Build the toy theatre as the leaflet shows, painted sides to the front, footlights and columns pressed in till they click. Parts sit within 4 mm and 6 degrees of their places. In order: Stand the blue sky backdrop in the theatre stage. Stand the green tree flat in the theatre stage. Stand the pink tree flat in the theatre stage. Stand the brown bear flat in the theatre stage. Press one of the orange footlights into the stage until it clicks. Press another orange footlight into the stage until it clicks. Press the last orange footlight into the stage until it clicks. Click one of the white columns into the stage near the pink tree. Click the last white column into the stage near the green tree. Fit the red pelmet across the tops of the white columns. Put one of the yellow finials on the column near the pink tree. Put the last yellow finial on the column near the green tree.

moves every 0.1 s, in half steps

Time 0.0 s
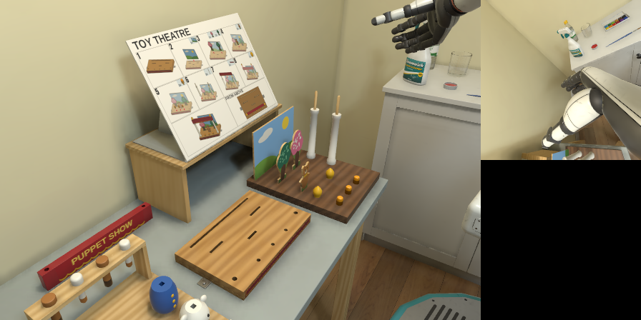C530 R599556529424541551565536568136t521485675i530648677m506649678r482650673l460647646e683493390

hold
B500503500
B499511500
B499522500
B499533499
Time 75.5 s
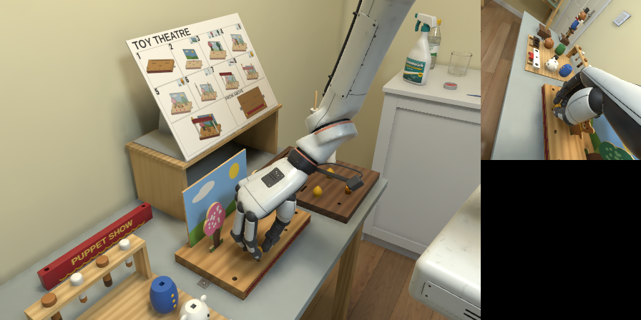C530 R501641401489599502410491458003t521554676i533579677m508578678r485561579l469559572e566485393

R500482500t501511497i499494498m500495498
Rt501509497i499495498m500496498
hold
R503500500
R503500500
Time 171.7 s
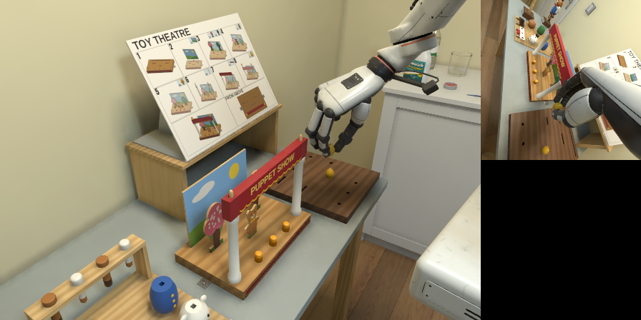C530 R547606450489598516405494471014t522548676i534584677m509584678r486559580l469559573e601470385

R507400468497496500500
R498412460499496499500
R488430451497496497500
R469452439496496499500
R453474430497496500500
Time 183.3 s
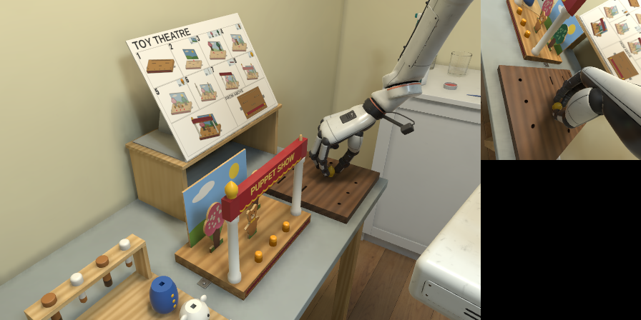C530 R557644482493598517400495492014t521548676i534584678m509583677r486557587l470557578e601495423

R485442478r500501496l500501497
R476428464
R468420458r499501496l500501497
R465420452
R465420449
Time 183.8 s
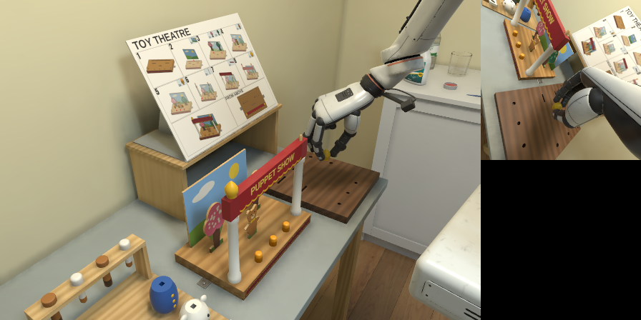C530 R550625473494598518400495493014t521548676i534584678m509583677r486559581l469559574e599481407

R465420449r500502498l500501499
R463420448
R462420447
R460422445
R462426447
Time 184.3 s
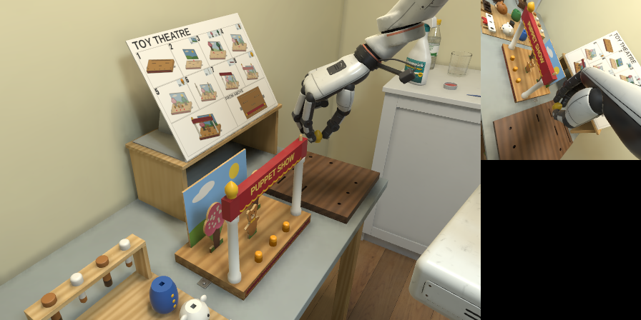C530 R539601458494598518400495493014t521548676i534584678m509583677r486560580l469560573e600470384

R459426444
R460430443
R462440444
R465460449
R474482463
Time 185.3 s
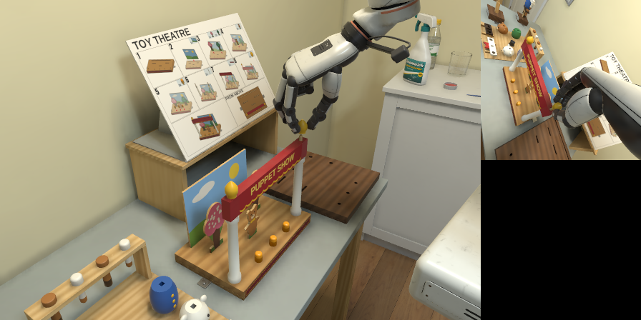C530 R527588441494598517400495493014t521548676i534584678m509583677r486560580l469560573e605466364

hold
Ri498492498r499501499
hold
hold
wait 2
R501500501
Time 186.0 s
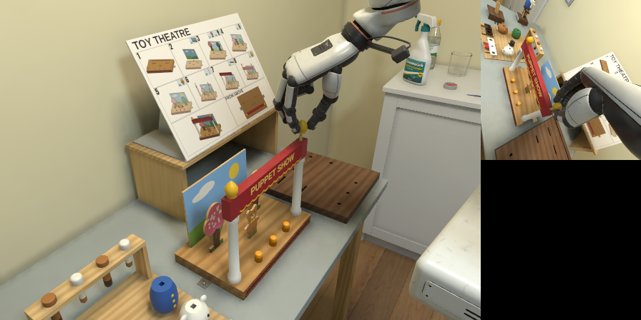C530 R527588441494598517400495492014t521548676i534584679m509583677r485561579l469560572e605466364

hold
hold
hold
R501500501
hold
R503506503
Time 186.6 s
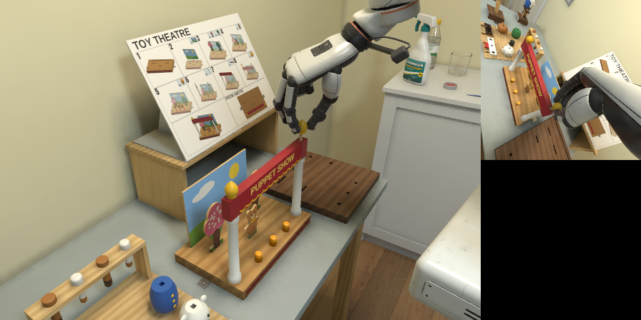C530 R527588441493598517400495492014t521548676i534584679m509583677r485561579l469560572e604466364

R501510501
R501514501
R501514499
R503514500
R503512500t502509498i499494498m500497499
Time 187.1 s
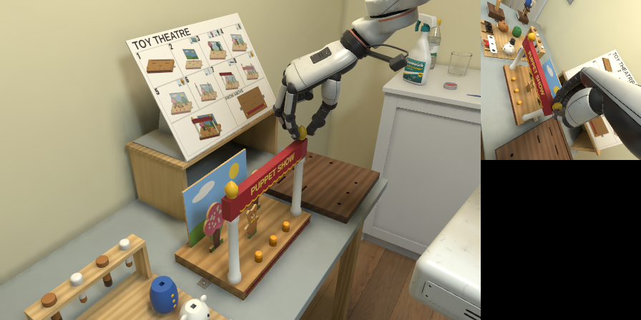C530 R527592441493598517400495492014t521548676i534584679m509583677r485561579l469560572e603466367

Rt501503499i500498499m500499499
Rt500499500i500501500m500501500
Rt499499500i500501500m500501500
Rt500498500i499502500m500502500
Rt500497500i499502500m500502500
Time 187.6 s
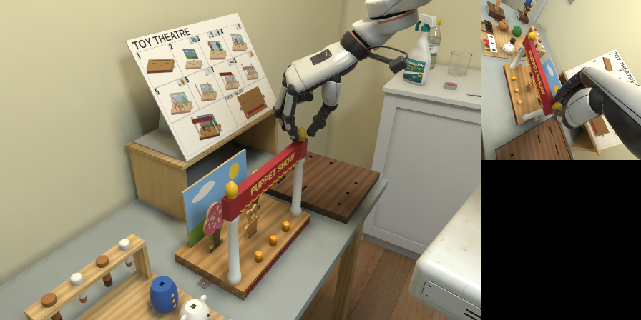C530 R527592442493598517400495492018t521546676i534586679m509585678r485561579l469560572e603466367

Rt500494500i499507500m500507500r500499502l500499502
Rt500494500i500508499m500508500l500500504
Rt500496500i500506499m500506500r500497508l501498505
Ri500502499r500498506l502497508
Ri500499500
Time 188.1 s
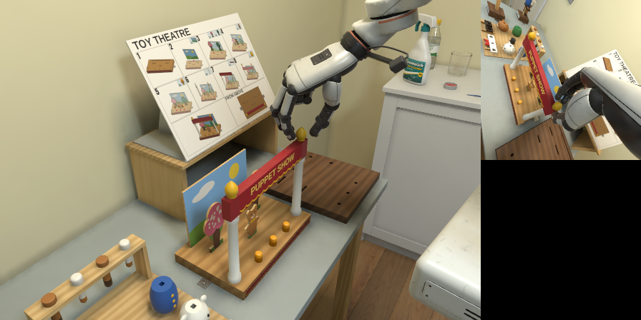C530 R527592442494598517400495492032t521540676i533594678m509593678r485558586l469557578e603466367

R500494500r501498505l500499503
R503486500l500500503
R510474501r500499504
R520468502r500500503
R540472501r500501502l501499501
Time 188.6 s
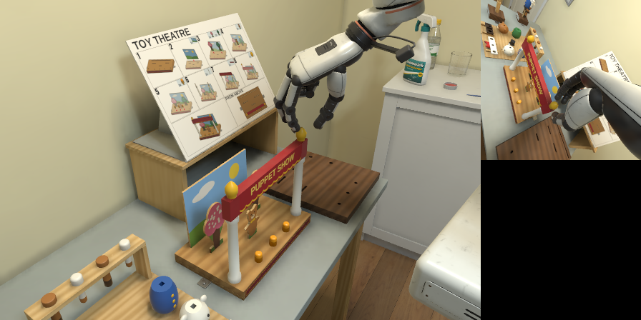C530 R530587442493598517400494492032t521540676i533593678m509593678r486556593l469556584e605466364

R560476503r500501502l501499501
R575484503
R582492502
R578494500
R568496499
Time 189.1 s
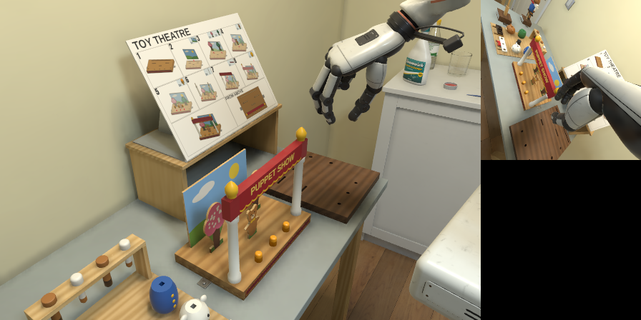C530 R550583442492598518401493493032t521540676i533593678m509593678r486557594l470555585e608466355

R548498500
R530500500
hold
R503500500
hold
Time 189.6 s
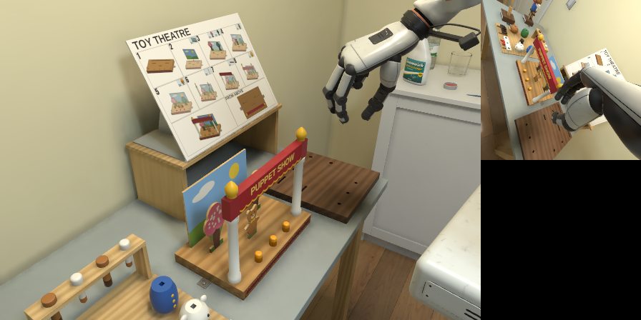C530 R555583442493598517400494492032t521540676i533593678m509593678r486557594l470555585e609466353

hold
hold
hold
hold
hold
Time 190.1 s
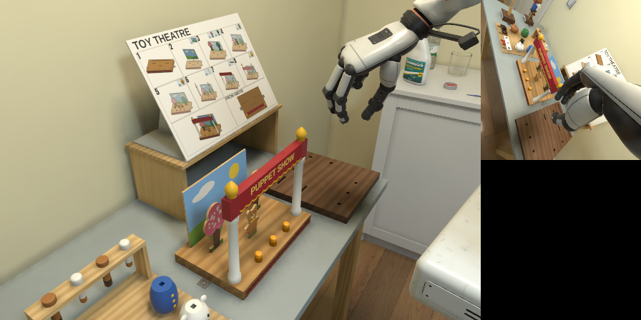C530 R555583442493598517400495492032t521540676i533593678m509593678r486557594l470555585e609466353

hold
hold
hold
hold
hold
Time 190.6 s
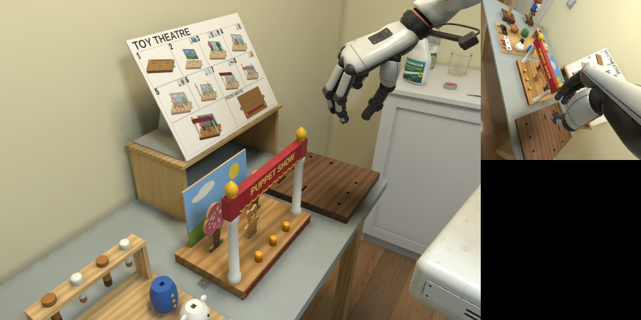C530 R555583442493598517400495492032t521540676i533593678m509593678r486557594l470555585e609466353

done
